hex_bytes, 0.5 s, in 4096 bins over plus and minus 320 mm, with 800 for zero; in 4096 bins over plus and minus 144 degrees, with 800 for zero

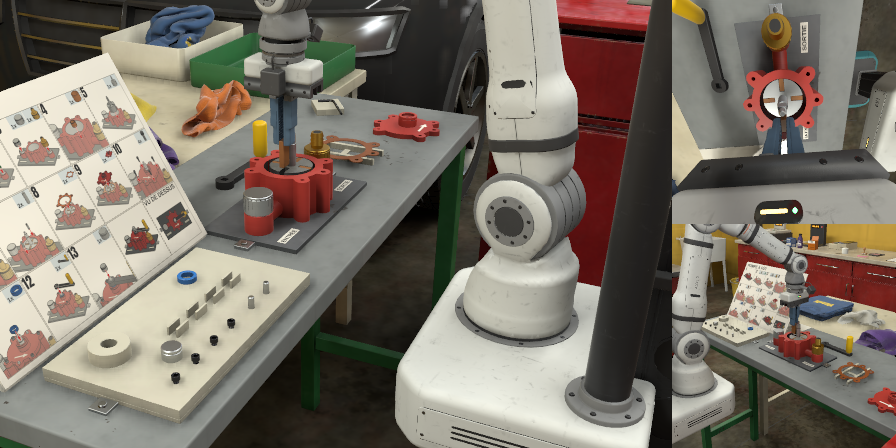R -74 446 1216, 0 100 0, 92 0 -40, 7. Camera 558, 1 44 90, 100 -1 0

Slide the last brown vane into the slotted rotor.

8017FF846800800800FFF
